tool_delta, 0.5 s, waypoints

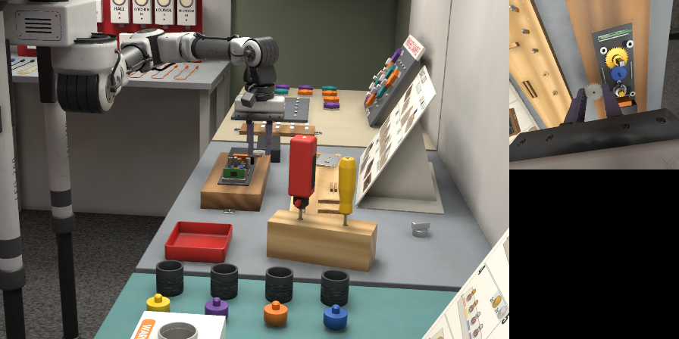R 21 441 1663, 1 100 1, -100 1 9, 28. Base. Camera 1405, 1 28 96, 100 -2 0

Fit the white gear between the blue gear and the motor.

R486549504500500499472 B500500500
